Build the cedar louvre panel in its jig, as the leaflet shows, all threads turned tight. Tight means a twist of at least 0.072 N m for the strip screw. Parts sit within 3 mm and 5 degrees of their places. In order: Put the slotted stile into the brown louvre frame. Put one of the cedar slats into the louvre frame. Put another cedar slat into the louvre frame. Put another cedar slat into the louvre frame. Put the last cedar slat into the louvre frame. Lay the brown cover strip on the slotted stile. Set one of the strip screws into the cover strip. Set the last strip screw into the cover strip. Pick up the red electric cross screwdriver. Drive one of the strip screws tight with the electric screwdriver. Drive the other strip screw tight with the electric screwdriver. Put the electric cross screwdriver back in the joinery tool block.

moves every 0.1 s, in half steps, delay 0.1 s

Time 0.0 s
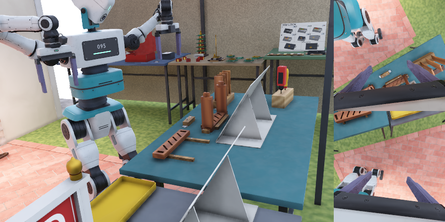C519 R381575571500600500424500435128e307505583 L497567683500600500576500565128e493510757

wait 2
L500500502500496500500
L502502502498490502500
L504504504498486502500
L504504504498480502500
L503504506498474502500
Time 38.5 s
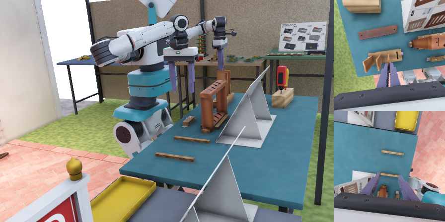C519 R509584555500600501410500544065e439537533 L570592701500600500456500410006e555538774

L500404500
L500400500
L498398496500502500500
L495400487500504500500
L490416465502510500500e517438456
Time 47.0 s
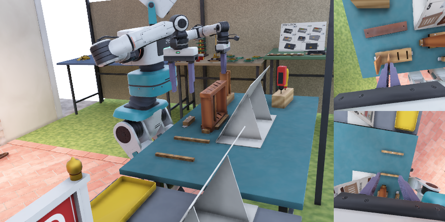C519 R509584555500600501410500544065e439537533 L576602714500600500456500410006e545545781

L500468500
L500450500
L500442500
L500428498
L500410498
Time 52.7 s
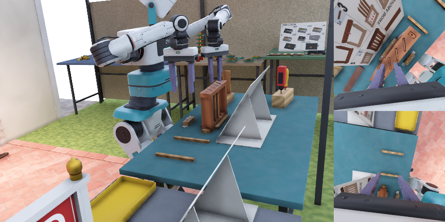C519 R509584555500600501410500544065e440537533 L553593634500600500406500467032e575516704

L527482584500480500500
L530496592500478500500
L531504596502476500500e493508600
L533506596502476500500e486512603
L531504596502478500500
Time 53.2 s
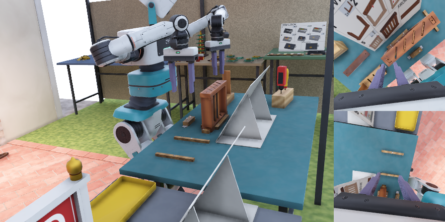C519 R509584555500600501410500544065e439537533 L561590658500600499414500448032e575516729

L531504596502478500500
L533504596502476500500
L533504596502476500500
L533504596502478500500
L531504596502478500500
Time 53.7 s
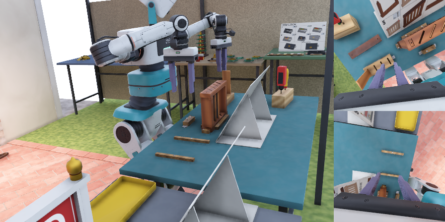C519 R509584555500600501410500544065e439537533 L569592685500600499428499431032e566526758

L533502596502476498500
L533502596504476498500
L533504596504476500500
L534504594502478500500
L529506586502480498500
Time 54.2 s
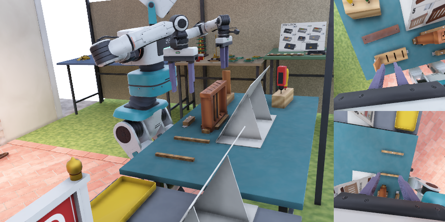C519 R509584555500600501410500544065e439537533 L577593712500600499446499416032e550541778

L524512573502482498500
L519522548502488500500e472526515
Re498496502 L511530525502494500500e483520504
R500500500 L505534511
L502530504
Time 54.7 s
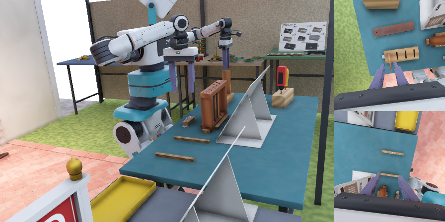C519 R509584555500600501410500544065e439536533 L582598726500600499456499410032e540550785

L500520500
hold
L500500500
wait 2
L500500500500500500468
hold
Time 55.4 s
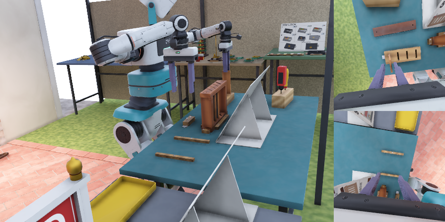C519 R509584555500600501410500544065e439536533 L582602726500600500456500410032e538551785

hold
hold
hold
hold
L500496500
L500476500
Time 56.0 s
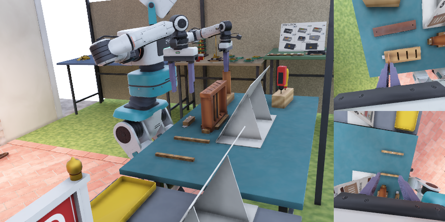C519 R509584555500600501410500544065e439536533 L582602726500600500456500410006e538551785

L500454498
L499434494500502500500
L496420485502504500500
L490420463500510500500
L483428440500516500500
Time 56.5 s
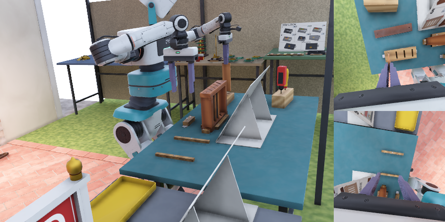C519 R509584555500600501410500544065e439536533 L582588724500600500454500411006e543547783

L475440423500520502500
L472450410500524502500e550430451
L471456404500526500500e547424443
L471458402498526500500e541428436
L471458402498526502500e538434430
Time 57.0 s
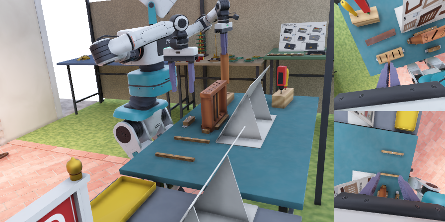C519 R509584555500600501410500544065e439536533 L576572706501600501439501421006e557529770

L471458404498526502500e533436423
L471458404498526502500e527438421
L471458404498526500500
L471458404498526500500
L471458404498526500500
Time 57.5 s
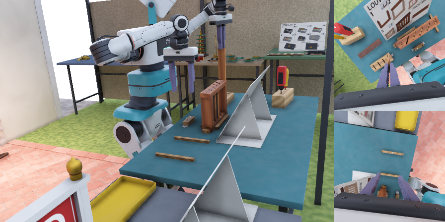C519 R509584555500600501410500544065e439536533 L567559676500600501420501440006e566511748

L473456404498526500500
L471460404498526500500e494460407
L472478408498524500500
L475498419498522500500
L486522450498514500500
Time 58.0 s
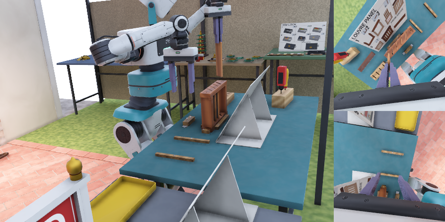C519 R509584555500600501410500544065e439536533 L559549649500600501408501462006e566500722

L494534481
L500524498
L502508500500500502500
hold
hold
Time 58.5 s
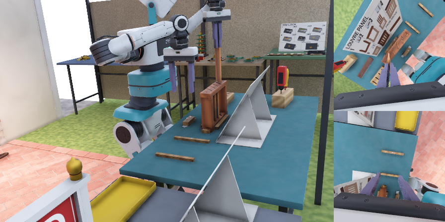C519 R509584555500600501410500544065e439536533 L558554643500600500405500468006e568501716

hold
L500508502
L498518502
L500528502498500500500
L500536500
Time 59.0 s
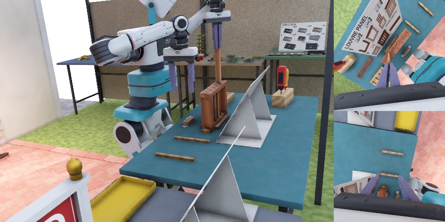C519 R509584555500600501410500544065e439536533 L557555643500600500405500468006e568502716

L500556500
L500574500e514522502
L500586500e514524502
L500588500
L500590500
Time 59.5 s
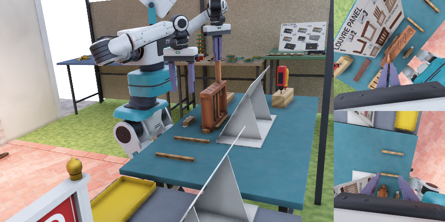C519 R509584555500600501410500544065e439536533 L557573643500600500405500468006e572508717

L500586500
L500574500
L500558500
L498542500
L498526500
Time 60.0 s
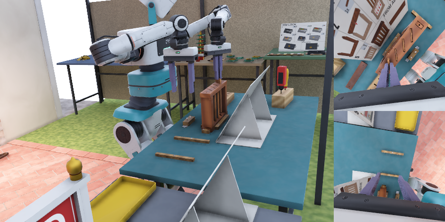C519 R509584555500600501410500544065e439536533 L558595643500600499405500468006e576517715

L500512500
hold
L500500500
hold
L500500500500500500540
L500500500500500500540
L500500500500500500540
L500500500500500500540
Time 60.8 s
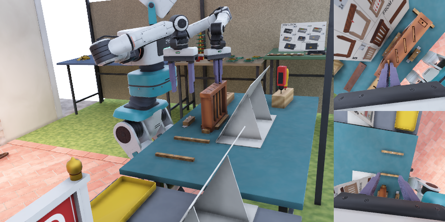C519 R509584555500600501410500544065e439536533 L557599643500600499405500468006e577518715

L500500500500500500540
L500500500500500500540
L500500500500500500531
hold
L500496500
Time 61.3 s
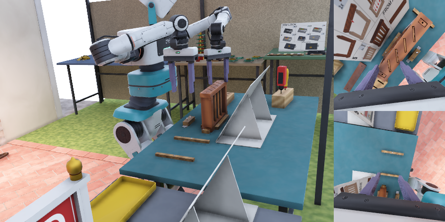C519 R509584555500600501410500544065e439536533 L557599643500600499405500468078e577518715

L502478500
L506460505500502500500
L524456523500510500500
L544466541500518500500e496496554
L560494553500522500500e499512564
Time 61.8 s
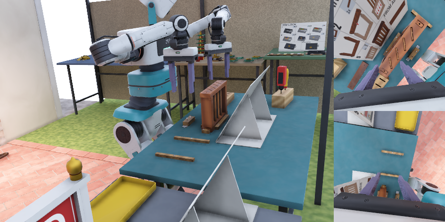C519 R509584555500600501410500544065e439536533 L560592645500600499404500471078e576517719

L569524562502526500500e503530567
L573538565502528500500e501538566
L573540565500526498500e497538564
L571538564500526498500e493534560
L571538564502528498500
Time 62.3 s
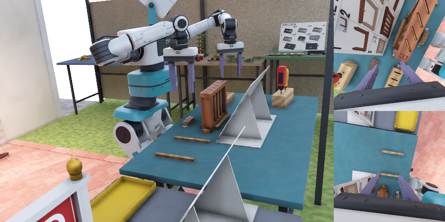C519 R509584555500600501410500544065e439536533 L578597662500600499400500495078e576524737

L573538565502528498500
L573538565500526498500
L571538564500526498500
L571538564500528498500
L571540562500528498500
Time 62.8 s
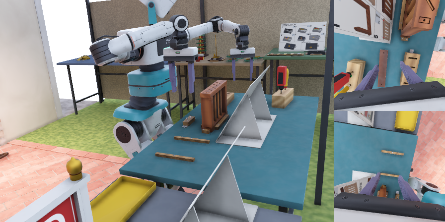C519 R509584555500600501410500544065e439536533 L598608680500600499402500521078e572533751

L568548558502526498500
L551568544502520498500e500516504
L533586530500512498500
L515590514
L504588502500502500500
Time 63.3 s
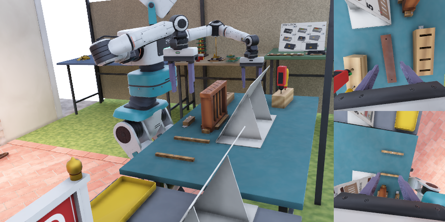C519 R509584555500600501410500544065e439536533 L613622693500600500408500540078e571540754

L500570498
L500548498
L500522500
hold
hold
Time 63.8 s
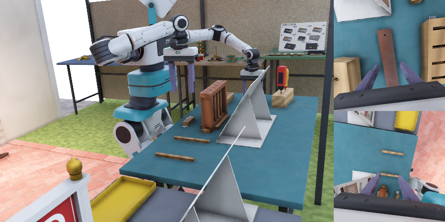C519 R509584555500600501410500544065e439536533 L614641694500600500409500542078e573545751

L500500500
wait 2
L500512500
L500524500
L500528500
L500522500
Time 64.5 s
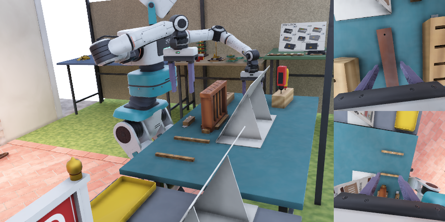C519 R509584555500600501410500544065e439536533 L614643694500600500409500542078e574546751

L498512500
hold
L500500502
hold
hold
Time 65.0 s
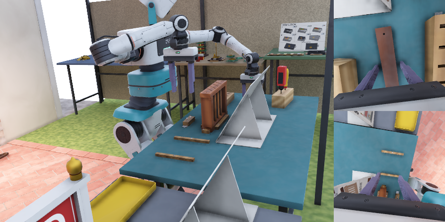C519 R509584555500600501410500544065e439536533 L614647695500600500409500542078e574547750

hold
L500500500500500500460
L500500500500500500460
L500500500500500500460
hold
L500500500500500500460
L500500500500500500460
L500500500500500500490
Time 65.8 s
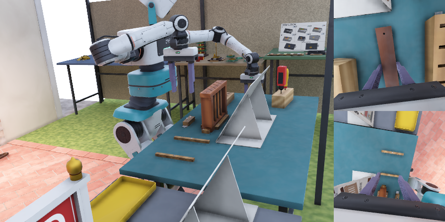C519 R509584555500600501410500544065e439536533 L614647695500600500409500542052e574547750

L500500500500500500490
L500488500500500500490
L500468500
L500444500
L500420500e492470513
L500404498e490464515
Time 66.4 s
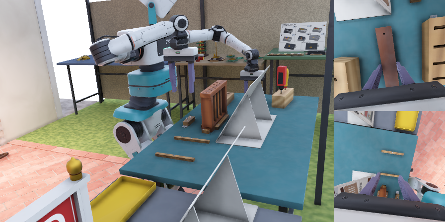C519 R509584555500600501410500544065e439536533 L614642695500600499409500542052e573545752

L500400500e490466513
L500398500e491466509
L500398500
L494400495502500500500
L487402487
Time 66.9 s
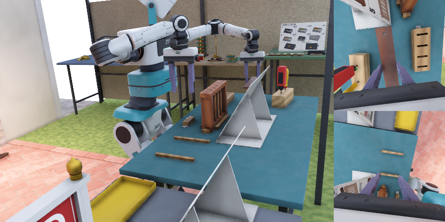C519 R509584555500600501410500544065e439536533 L614615695500600499409501541052e570536756

L471420471
L450446448
L437472433
L430488428e514480463
L428496425498502502500e515480459
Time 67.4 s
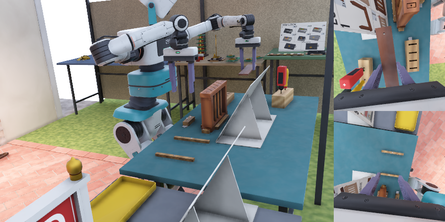C519 R509584555500600501410500544065e439536533 L604593684501600500409501541052e571529751

L428498425498502502500e515482455
L428498425e514480449
L428496425e514482443
L428496427500502502500e513480437
L428498427e510478433
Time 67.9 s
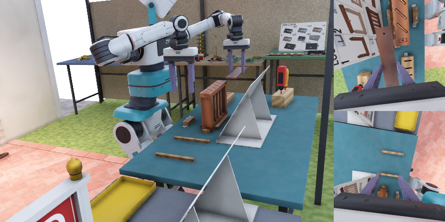C519 R509584555500600501410500544065e439536533 L584592663501600500409501542052e575524737

L428498425498502500500e506480428
L428496425e503482424
L428496425e497482419
L430496428498502502500e491484416
L431500430
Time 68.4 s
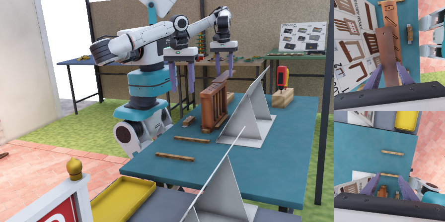C519 R509584555500600501410500544065e439536533 L564591642501600500410501543052e577518716

L437508435
L451520450
L477532475
L495530493
hold
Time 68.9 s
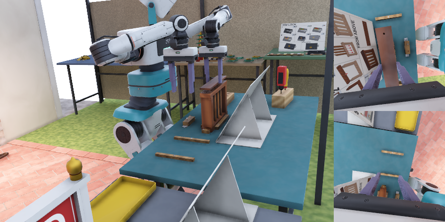C519 R509584555500600501410500544065e439536533 L550596627501600500410501544052e574517698

hold
hold
L500500500
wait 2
L500502500
L500506500502502500500
L500508500
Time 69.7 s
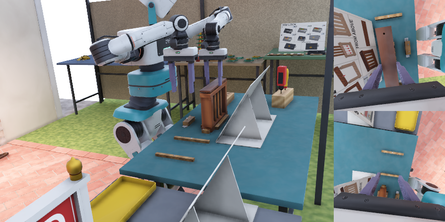C519 R509584555500600501410500544065e439536533 L550598627500600499410500544052e575518698

L500506500
hold
hold
hold
R500500500500500500460 L500502500500500500514
R500500500500500500460
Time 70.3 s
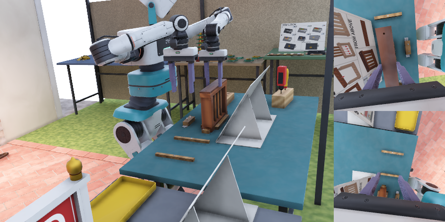C519 R509584555500600501410500544065e439536533 L550599627500600500411500545052e575519697

R500500500500500500460
R500500500500500500469
hold
hold
R501504510 L500488502
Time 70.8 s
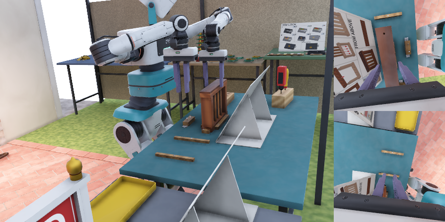C519 R509584555500600501410500544025e439536533 L550599627500600500411500545066e575519697

R505514529 L502468504
R508526551 L510456519
R510534570 L523456549
R511540584 L532468574
R512544592 L538482589e505494595
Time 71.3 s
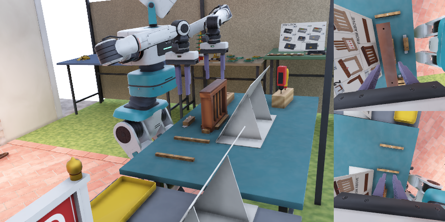C519 R510591568500600500410500544024e444536533 L553590635500600500411501545066e575516704

R512546592 L542492593
R512544592 L542494595
R512544592e581496515 L541494597
R512544592 L542494595
R512544592 L542494595
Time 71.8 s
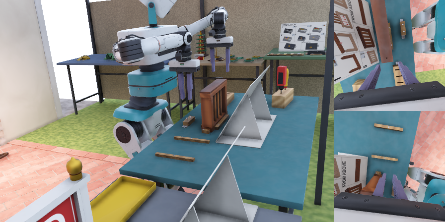C519 R513603594500600500410500544024e464536535 L564587661500600499411500545066e575519733

R512544592 L544494595
R512544592 L544494595e464528589
R512544592 L541494597e459530582
R512544590 L540492593e458532572
R512544588500500500500 L540494589
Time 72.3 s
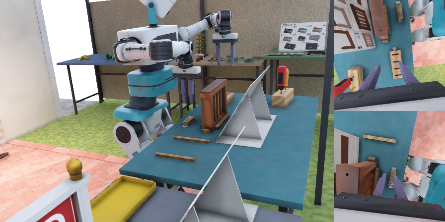C519 R516616620500600500410500544024e491540547 L575585688500600499411500545066e565528760

R511544578 L536494574
R507544559 L524496555
R504542537 L515496532
R504542521 L507498513
R503540512 L502500502
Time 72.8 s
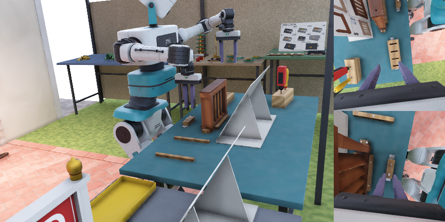C519 R519628636500600500410500544024e507548563 L582584703500600499411500545066e557535772

R501540506
R500538502
R500536500
R500526500
R500512500
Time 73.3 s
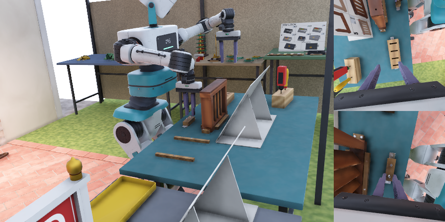C519 R519638637500600500410500544024e508555565 L582584703500600500411500545066e557535772

hold
hold
R500500500500500500476
hold
hold
hold
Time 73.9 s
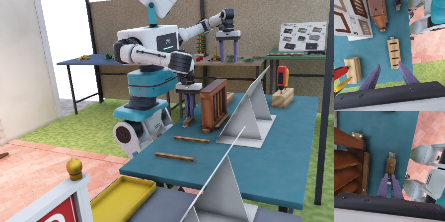C519 R519640637500600500410500544008e508556565 L582584703500600500411500545066e557535772

R500496500
R500480500
R500462500
R500442500
R500424500e501448494
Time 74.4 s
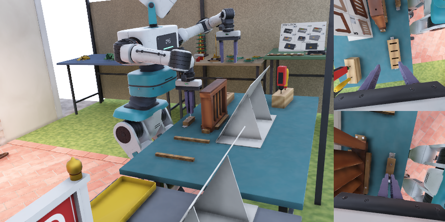C519 R519633638500600500410500544008e508553564 L582584703500600500411500545066e557535772

R500410500
R504404500
R519406506
R539414512
R560428521
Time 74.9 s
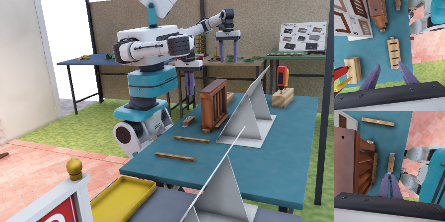C519 R521611638500600500410500544008e508539564 L582584703500600500411500545066e557535772

R575444527
R585454528
R587458528
R587458528
R587460530
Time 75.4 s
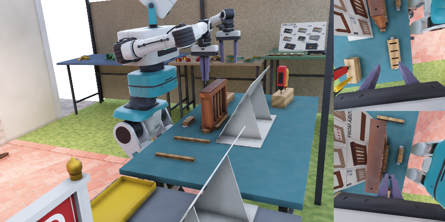C519 R543593646499600500410499544008e514532576 L582584703500600500411500545066e557535772

R585466528
R578478525
R551502516
R523524507
R508522501
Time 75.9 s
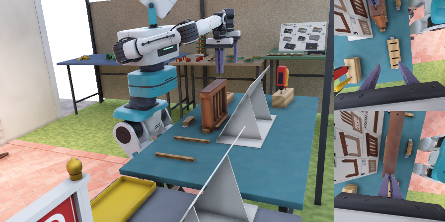C519 R561588652499600500410499544008e519529591 L582584703500600500411500545066e557535772

hold
hold
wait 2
R500506498
R500512498
R500514500
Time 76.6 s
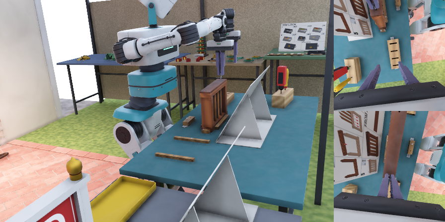C519 R562591652500600500410500544008e519531591 L582584703500600500411500545066e557535772

R500512500
R500512500
R500512500
hold
R500502500
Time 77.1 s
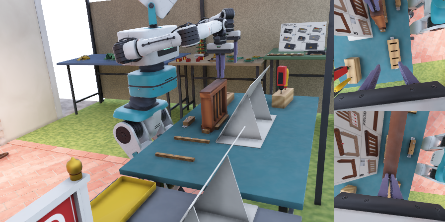C519 R562594652500600500410500544008e520532591 L582584703500600500411500545066e557535772

hold
hold
R500506500
R500512500
R500510500
hold
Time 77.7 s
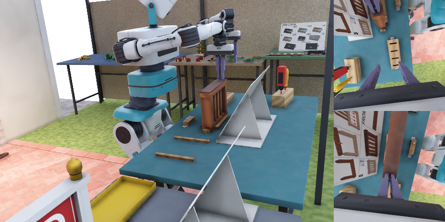C519 R562596652500600500410500544008e520533590 L582584703500600500411500545066e557535772

hold
hold
R500500500500500500516
hold
hold
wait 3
